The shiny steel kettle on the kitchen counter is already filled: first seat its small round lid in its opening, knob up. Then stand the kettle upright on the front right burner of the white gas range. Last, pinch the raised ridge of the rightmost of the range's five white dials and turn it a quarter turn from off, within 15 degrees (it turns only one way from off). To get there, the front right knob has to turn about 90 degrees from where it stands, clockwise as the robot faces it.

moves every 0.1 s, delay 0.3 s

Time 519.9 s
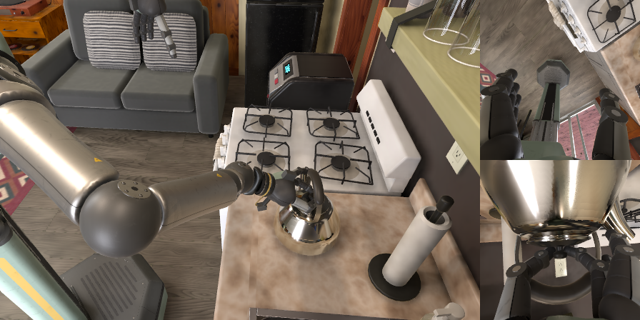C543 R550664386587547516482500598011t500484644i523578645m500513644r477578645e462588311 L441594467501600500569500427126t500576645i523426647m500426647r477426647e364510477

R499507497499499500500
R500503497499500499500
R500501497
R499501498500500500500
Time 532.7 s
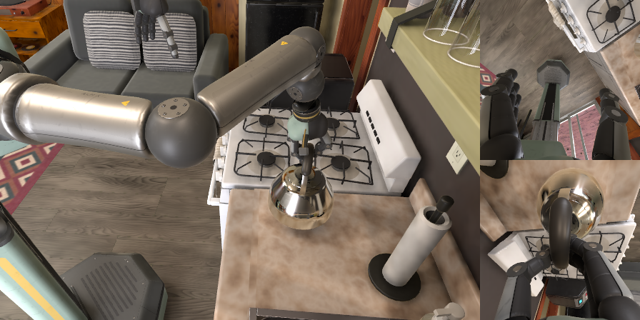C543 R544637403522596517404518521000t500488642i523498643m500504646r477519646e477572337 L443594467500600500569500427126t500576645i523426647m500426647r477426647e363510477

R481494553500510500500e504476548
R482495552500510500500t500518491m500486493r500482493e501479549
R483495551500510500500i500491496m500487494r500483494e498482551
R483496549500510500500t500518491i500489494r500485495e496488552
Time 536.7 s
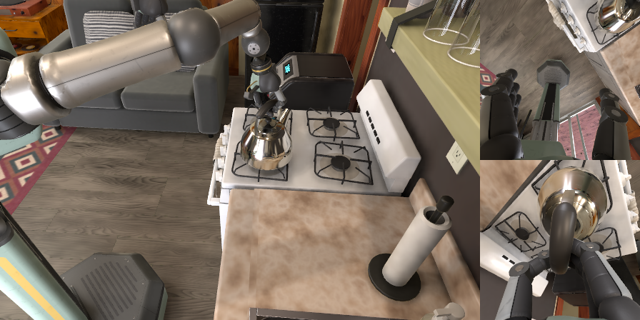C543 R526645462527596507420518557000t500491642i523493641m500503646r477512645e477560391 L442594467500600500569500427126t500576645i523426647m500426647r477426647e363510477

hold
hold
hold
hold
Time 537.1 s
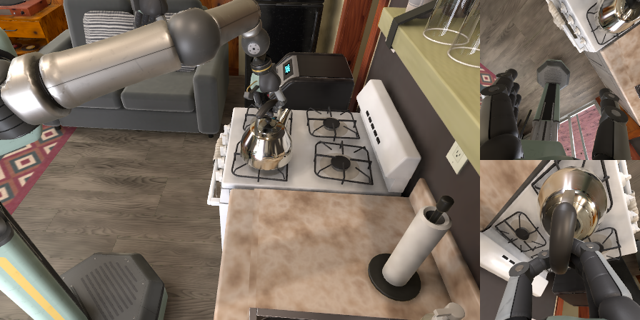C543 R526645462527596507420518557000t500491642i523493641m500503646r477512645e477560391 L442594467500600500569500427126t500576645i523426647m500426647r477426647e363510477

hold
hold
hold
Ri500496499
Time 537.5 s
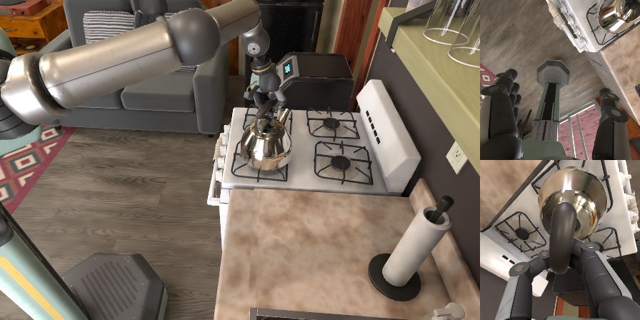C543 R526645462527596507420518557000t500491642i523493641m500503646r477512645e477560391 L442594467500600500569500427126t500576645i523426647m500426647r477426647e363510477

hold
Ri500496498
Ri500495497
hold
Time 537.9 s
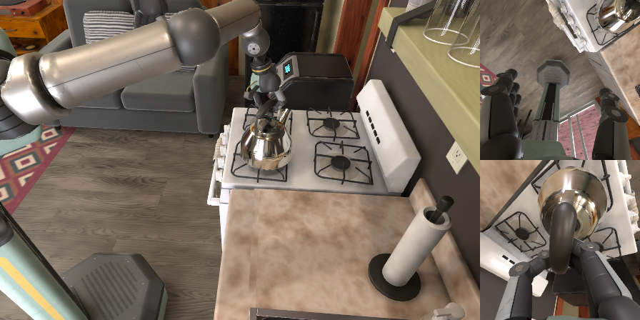C543 R526645462527596507420518557000t500491642i523494642m500503646r477512645e477560391 L442594467500600500569500427126t500576645i523426647m500426647r477426647e363510477

hold
hold
hold
Rt500520488i500496498
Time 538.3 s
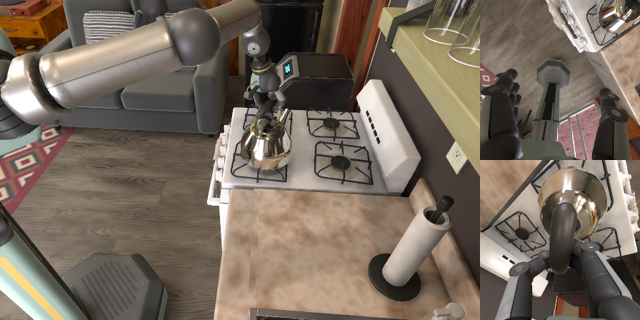C543 R526645462527596507420518557000t500491642i523493642m500503646r477512645e477560391 L442594467500600500569500427126t500576645i523426647m500426647r477426647e363510477

hold
hold
Rt500520489
hold
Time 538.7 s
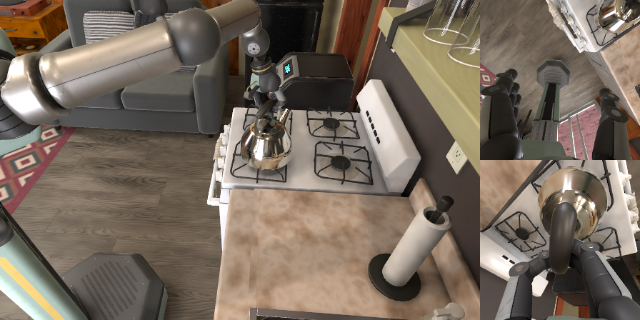C543 R526645462527596507420518557000t500491641i523494642m500503646r477512645e477560391 L442594467500600500569500427126t500576645i523426647m500426647r477426647e363510477

Ri500495498
hold
hold
hold
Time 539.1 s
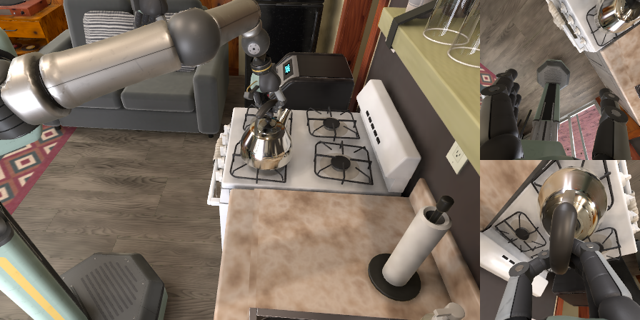C543 R526645462527596507420518557000t500492641i523494642m500503646r477512645e477560391 L442594467500600500569500427126t500576645i523426647m500426647r477426647e363510477

hold
hold
hold
hold
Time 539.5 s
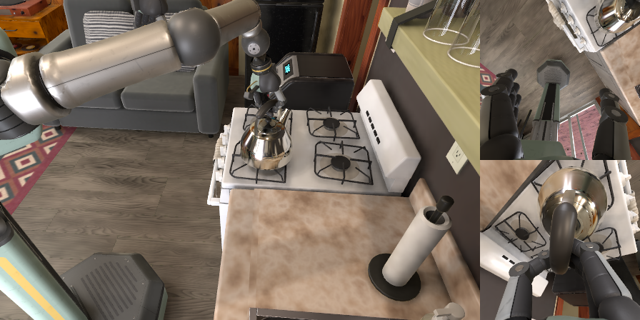C543 R526645462527596507420518557000t500492641i523494642m500503646r477512645e477560391 L442594467500600500569500427126t500576645i523426647m500426647r477426647e363510477

hold
hold
Ri500494497
hold
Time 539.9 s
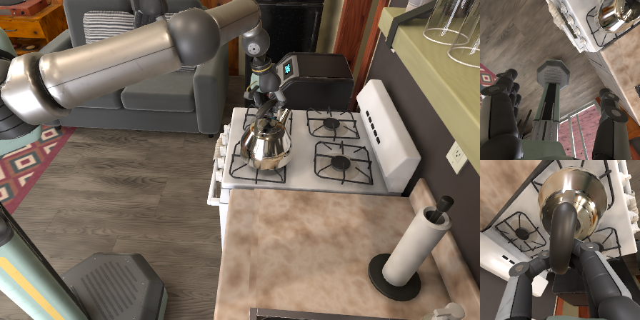C543 R526645462527596507420518557000t500492641i523494642m500503646r477512645e477560391 L442594467500600500569500427126t500576645i523426647m500426647r477426647e363510477

hold
hold
hold
hold
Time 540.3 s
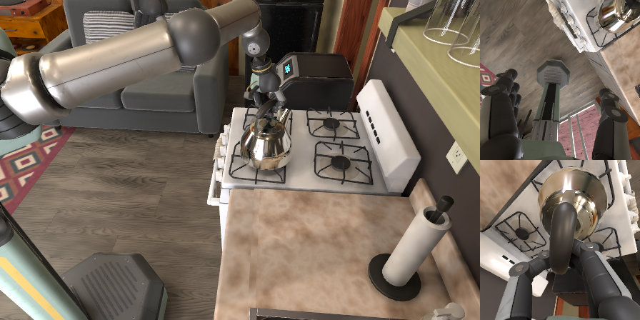C543 R526645462527596507420518557000t500492641i523494642m500503646r477512645e477560391 L442594467500600500569500427126t500576645i523426647m500426647r477426647e363510477

hold
hold
hold
hold
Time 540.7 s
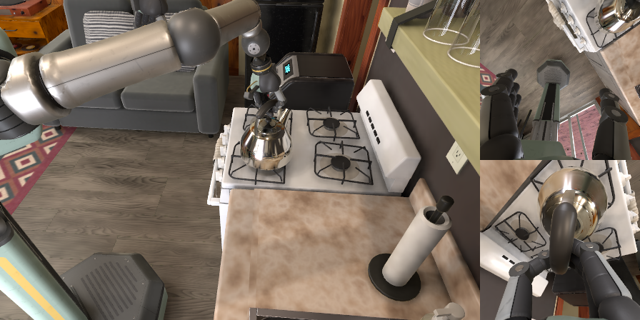C543 R526645462527596507420518557000t500492641i523494642m500503646r477512645e477560391 L442594467500600500569500427126t500576645i523426647m500426647r477426647e363510477

hold
hold
hold
hold
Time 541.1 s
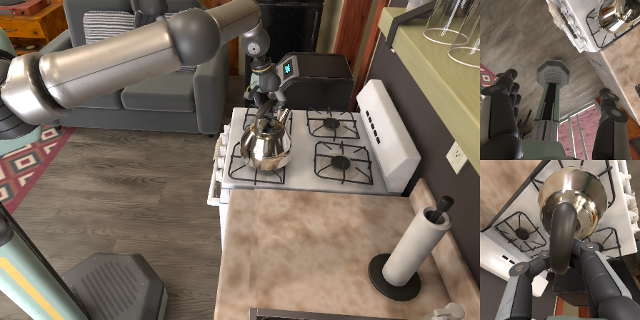C543 R526645462527596507420518557000t500492641i523494642m500503646r477512645e477560391 L442594467500600500569500427126t500576645i523426647m500426647r477426647e363510477

hold
hold
Rr500489496
hold
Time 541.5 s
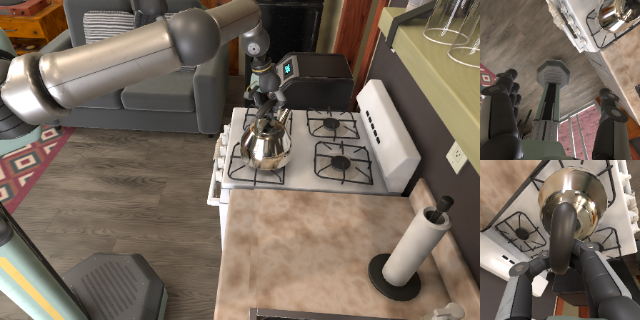C543 R526645462527596507420518557000t500492641i523494642m500503646r477512645e477560391 L442594467500600500569500427126t500576645i523426647m500426647r477426647e363510477

hold
R499505499t500516492i500496498m500486494r500494498
Rt500505501i500510505m500501501r500506503
Rt500477510i500558511m500528507r500545506
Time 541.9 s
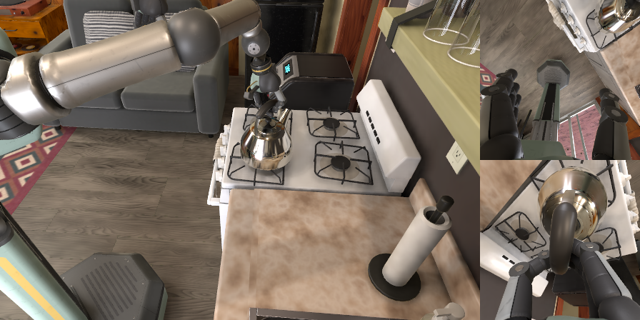C543 R526645461527596507420518557000t500492641i523494642m500503646r477512645e477560391 L442594467500600500569500427126t500576645i523426647m500426647r477426647e363510477

Rt500447508i500587502m500556504r500574496
Rt500440504i500589487m500559500r500572488
R495503501500500501500t500453497r500555477
Rt500469493m500526493
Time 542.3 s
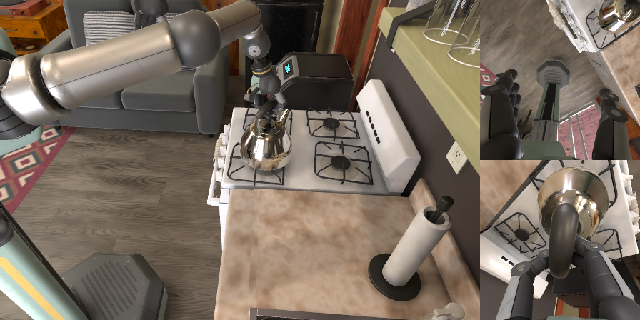C543 R527646461527596506420519557013t500485647i523510649m500516651r477533652e477561391 L443594467500600500569500427126t500576645i523426647m500426647r477426647e363510477

Rt500485495i500513492r500513491
Rt500491497i500512491r500505496
R497495499501500499500t500497498m500501499
R494486498504499498500t500503498m500495499r500501499
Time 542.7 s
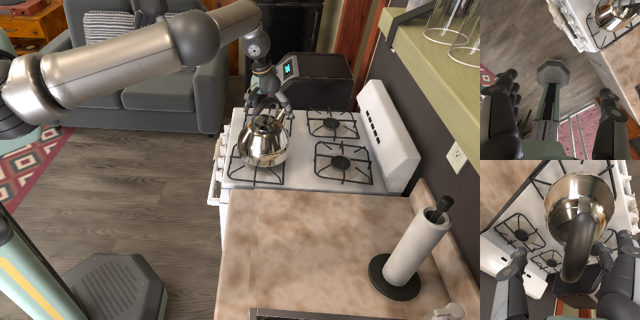C543 R526647462526596506420518557120t500431648i523592637m500569649r477600632e477561392 L442594467500600500569500428126t500576645i523426647m500426647r477426647e363510477

R492478497507498497500t500507499m500491500
R489475496510497496500t500509499m500490500
R486475497513496495500t500510500m500490500
R484480496515495495500t500509500m500489500
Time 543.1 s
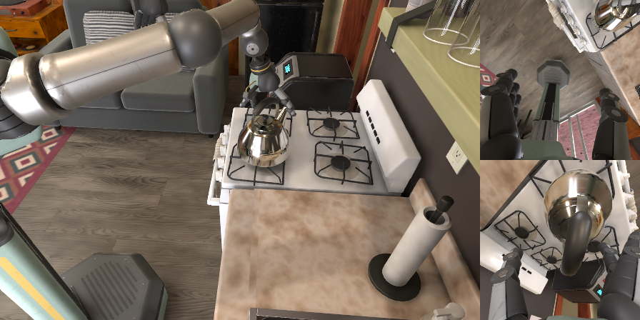C543 R525643461528595511420517557123t500429646i523602630m500569647r477602630e478560388 L442594467500600500569500427126t500576645i523426647m500426647r477426647e363510477

R484486497517495495500t500507500m500489500
R484491497517495494500t500506500m500489500
R485493497516495494500t500506500m500489500
R485494498516495494500t500507499m500489499
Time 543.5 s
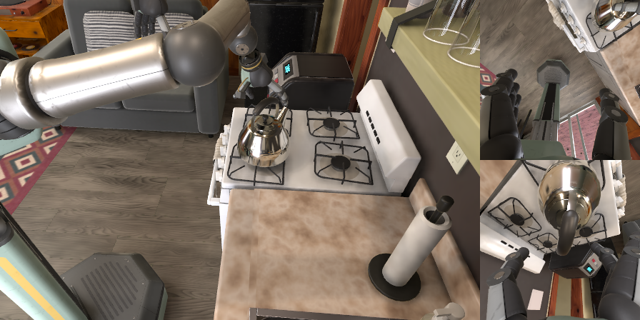C543 R520634460534589531417512555099t500440646i523602629m500556647r477601630e480558369 L442594467500600500569500427126t500576645i523426647m500426647r477426647e363510477

R484494498517495494500t500508499m500489500
R484494498517494494500t500508499m500489500e491517460
R485495497516495494500t500508500m500488500
R484497497517495494500t500509500m500488500
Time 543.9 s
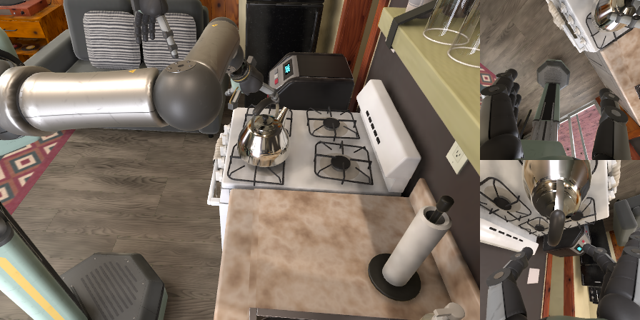C543 R514630460538574555414507551080t500447645i523602629m500543646r477601630e479565349 L442594467500600500569500427126t500576645i523426647m500426647r477426647e363510477

R482500498517495494500t500509500m500488500
R481501498517496493500t500509500m500490500
R477505498517498493500t500510500m500495500
R473513498516501494500t500511500m500496500
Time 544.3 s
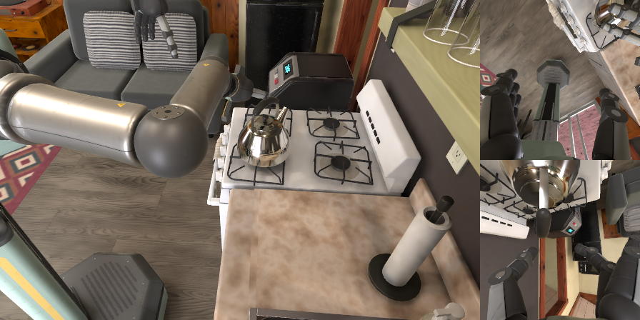C543 R508629459539555574411502546058t500455645i523602629m500530647r477601630e475573332 L442594467500600500569500427126t500576645i523426647m500426647r477426647e363510477

R469521498515503494500t500512500
R467530499510506496500t500512500
R466538500504510498500t500503499m500493498r500501499e514531537
R466542501501512499500t500511497i500498502m500480493r500499501e514540549
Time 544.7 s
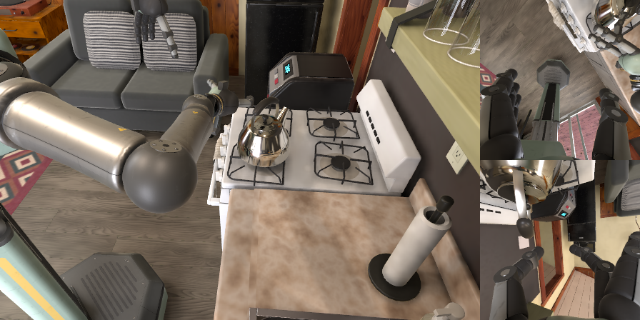C543 R497633458543531585411500545040t500466645i523602629m500523647r477601630e471581325 L442594467500600500569500427126t500576645i523426647m500426647r477426647e363510477

R467543501500512501500t500502500i500500499m500501500r500501499e508549555
R468541501499512501500t500503499m500500501
R469539501499512501500t500501501m500511503r500502498e486565548
R474531501499510501500t500501501i500504496e476561529
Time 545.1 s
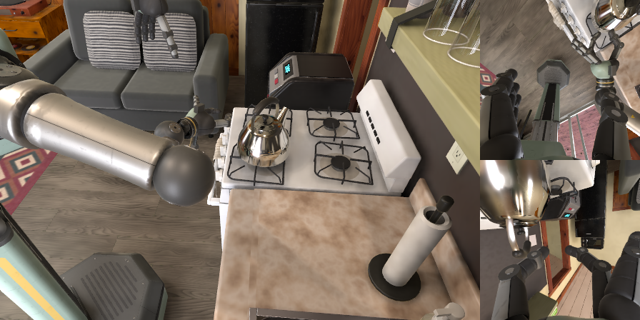C543 R483649458555525579418499557019t500475644i523602630m500511643r477601631e476595338 L442594467500600500569500427126t500576645i523426647m500426647r477426647e363510477

R479524501499508500500i500504496m500505501e468557507
R481520501500507500500i500504496r500503497e461555495
R483520501500507500500e456551492
R482525501499509501500e446552495
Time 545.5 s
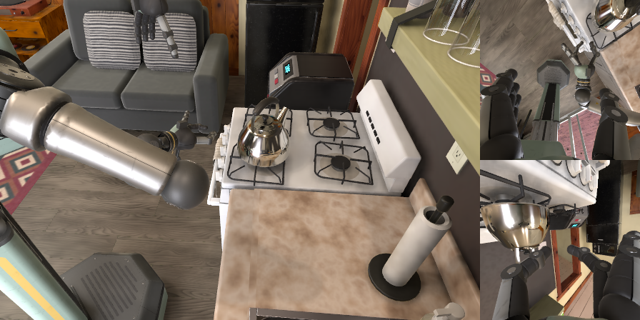C543 R472665458566528569428499569026t500477645i523599632m500520646r477600631e471621356 L442594467500600500569500427126t500576645i523426647m500426647r477426647e363510477

R480531501499511502500e437551499
R481533501500513503500i500504496e433545505
R486532501500515504500e435536511
R491532500501516506500e440528517
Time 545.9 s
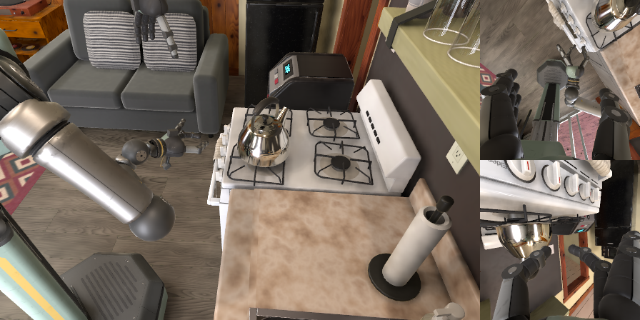C543 R465676458574530560437499578027t500477645i523599633m500521647r477600631e451644354 L442594467500600500569500427126t500576645i523426647m500426647r477426647e363510477

R497529499501517507500e450519521
R502525500501517507500i500504496e458513524
R505521500502516507500e464508525
R507521500502516508500e468505526
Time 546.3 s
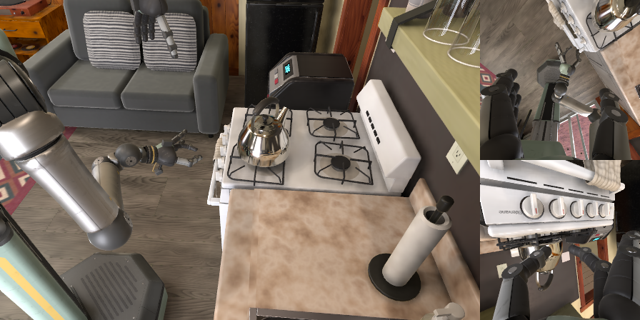C543 R461691458584536542457494590027t500477645i523598633m500521647r477600631e423661358 L442594467500600500569500427126t500576645i523426647m500426647r477426647e363510477

R508520499502516508500e471503529
R509518499502515508500i500504496e475501530
R509517499502515508500e477498531
R507515499502513506500e482496528
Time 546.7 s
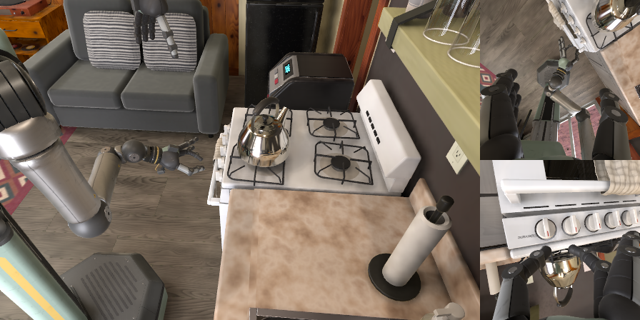C543 R464702457587545521482488598027t500477645i523598633m500521647r477600631e405665369 L442594467500600500569500427126t500576645i523426647m500426647r477426647e363510477

R505510500502509504500e488497521
R503505500501505503500i500504496e493498513
hold
hold
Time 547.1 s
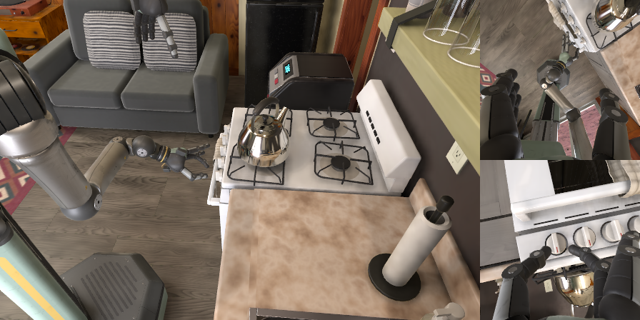C543 R468710456584553505504485599027t500477645i523598633m500521647r477600631e395664381 L442594467500600500569500427126t500576645i523426647m500426647r477426647e363510477

R499499499
Ri500504496
hold
hold
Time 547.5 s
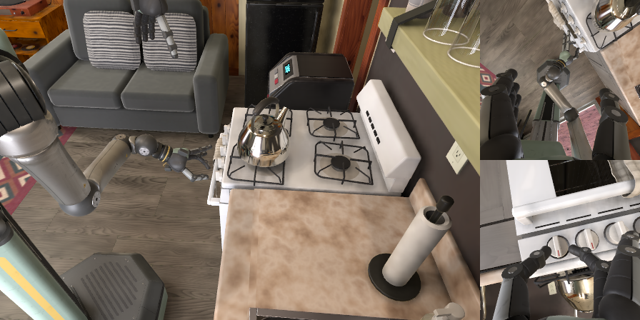C543 R469711456583555503507484598027t500477645i523598634m500521647r477600631e393664384 L442594467500600500569500427126t500576645i523426647m500426647r477426647e363510477

R500499499
R501499499
Ri500504497
hold
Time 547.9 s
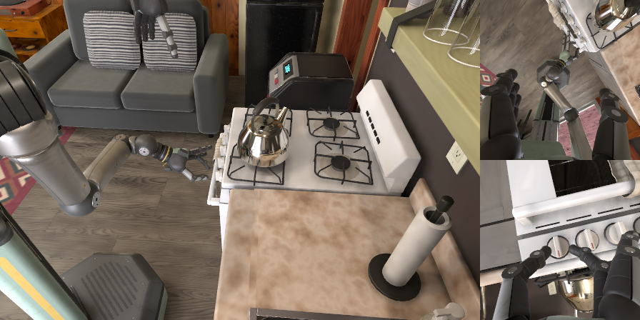C543 R469711456583555503507484598027t500477645i523597634m500521647r477600631e393664384 L442594467500600500569500427126t500576645i523426647m500426647r477426647e363510477

hold
R500500499t500503500i500504496m500497500r500502498
R502500499t500505499i500503498m500492498r500501499
R504500499500499500500t500501500i500503497m500499500r500502498
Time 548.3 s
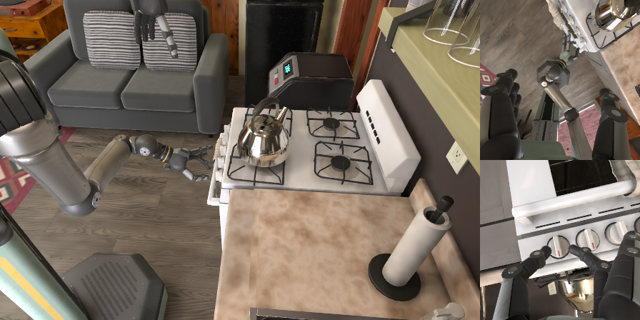C543 R469711456583555503507484598027t500477645i523599632m500521647r477600631e393664384 L442594467500600500569500427126t500576645i523426647m500426647r477426647e363510477

R505499499500498499500t500504499m500495499e500501497
R505500498t500500501m500502501r500504496e498501497
R504500498500498500500e500500497
R504500498e501500497
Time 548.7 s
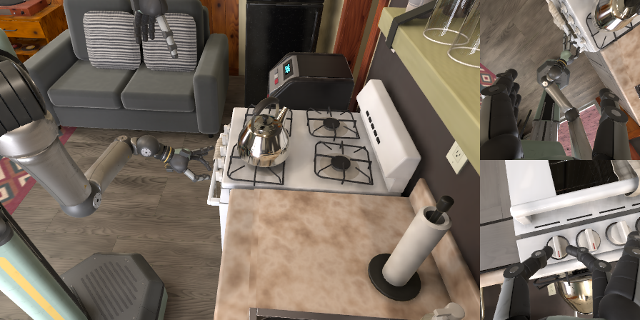C543 R471711456583555503506484599020t500480645i523601630m500517646r477600632e394664383 L442594467500600500569500427126t500576645i523426647m500426647r477426647e363510477

R504500498500499499500t500499500r500503498e501500497
R504500498500499499500e501501497
R505500498500499499500r500503497e501501497
R505499499
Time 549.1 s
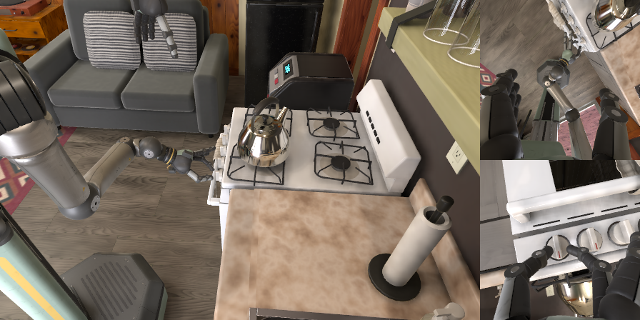C543 R473711455584555505504484599021t500480645i523603629m500518647r477600632e394664382 L442594467500600500569500427126t500576645i523426647m500426647r477426647e363510477

R505499499500499500500r500501499
R505499499
R505499499
R505499500
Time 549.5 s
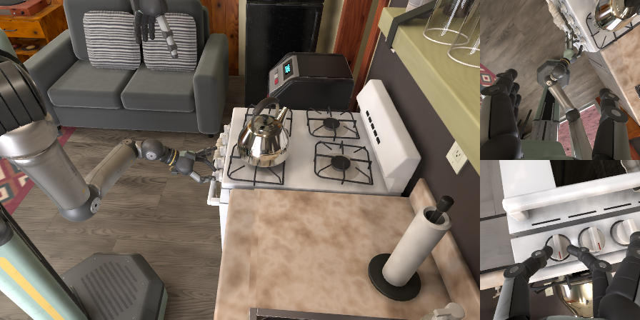C543 R475711455584554506503484599022t500479645i523603629m500518647r477603629e394665381 L442594467500600500569500427126t500576645i523426647m500426647r477426647e363510477

R505500500
R499499500
hold
hold
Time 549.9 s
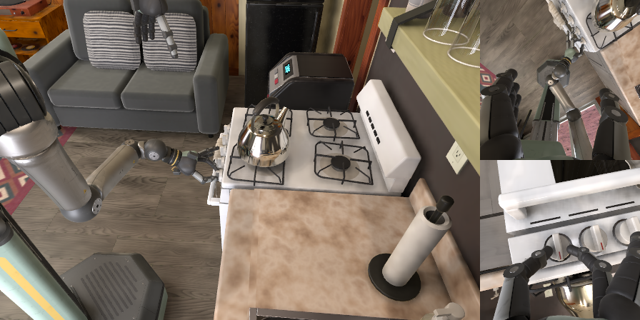C543 R477711455584554507502485599022t500479645i523603629m500518647r477603629e395665380 L442594467500600500569500427126t500576645i523426647m500426647r477426647e363510477

hold
hold
hold
Rt500503500m500497500
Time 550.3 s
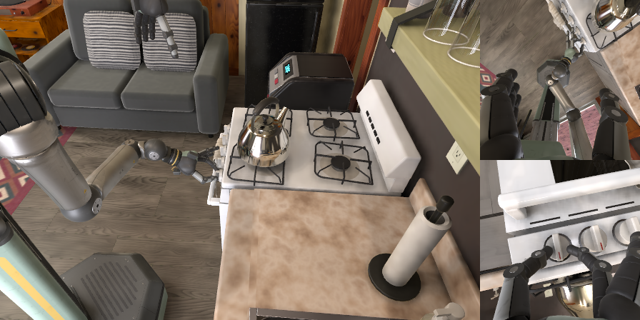C543 R477711455584554507502485599022t500479645i523603629m500518647r477603629e395665380 L442594467500600500569500427126t500576645i523426647m500426647r477426647e363510477

Rt500505500m500495500
Rt500505500
Rt500505500m500495500
Rt500505500m500495500
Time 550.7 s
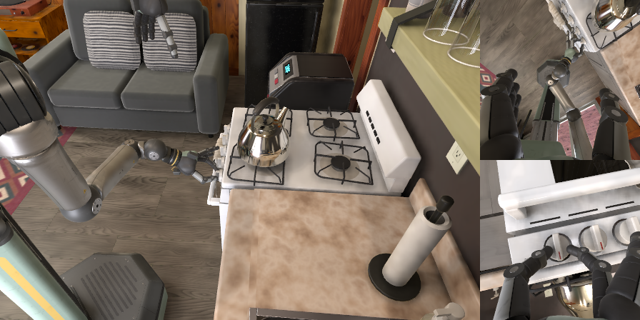C543 R477711455584554507502484599020t500480645i523603629m500517647r477603629e395665380 L442594467500600500569500427126t500576645i523426647m500426647r477426647e363510477

Rt500501500m500495500
Rt500499500m500495500
Rt500504498m500495498
Rt500516494i500496504m500480490r500496504
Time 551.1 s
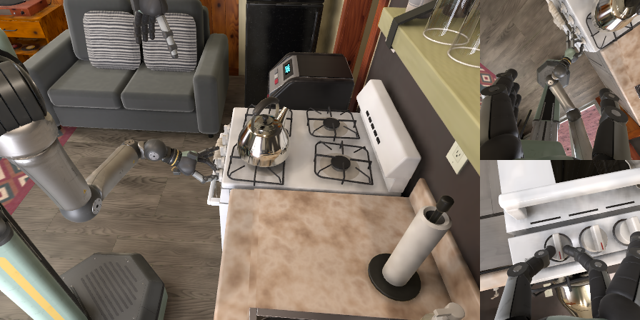C543 R477711455584554507502485599010t500484645i523603629m500512647r477603629e395665380 L442594467500600500569500427126t500576645i523426647m500426647r477426647e363510477

Rt500525487i500494505m500468479r500494505
R499499499502500500500t500528485i500494505m500465475r500494505
R500499499506500499500t500521490i500494505m500472483r500494505
R501499499511500499500t500514494i500494505m500480490r500494505
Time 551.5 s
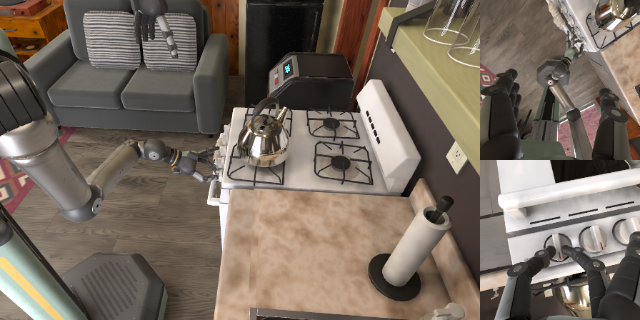C543 R477712455584554507502485599007t500485645i523602630m500509646r477602630e395665380 L442594467500600500569500427126t500576645i523426647m500426647r477426647e363510477

R502499498515500499500t500512495i500493505m500483492r500493505
R502499498517500499500t500515494i500493505m500479489r500493505
R502499497518500499500t500518492m500475486
R502499497519500499500t500520490i500495503m500471483r500495503
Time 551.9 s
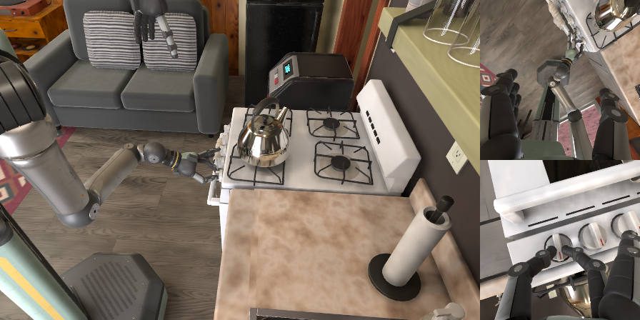C543 R477712454584552513502473596006t500486644i523594636m500509646r477594636e395665376 L442594467500600500569500427126t500576645i523426647m500426647r477426647e363510477

R502500498519499499500t500523488i500497502m500468479
R502500498518499499500t500525486m500465476
R502500498518500499500t500526486i500498501m500463475r500497501
R502500498518500498500i500499500r500497501
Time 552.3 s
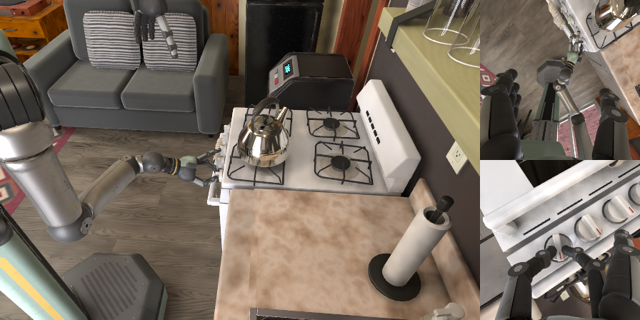C543 R477712454584547527502448585006t500486644i523587641m500509646r477588641e394666366 L442594467500600500569500427126t500576645i523426647m500426647r477426647e363510477

R502500498519499498500r500497502
R502500498519499498500i500498501r500495502
R502500498518499498500i500496502
R503500498518499498500r500498501
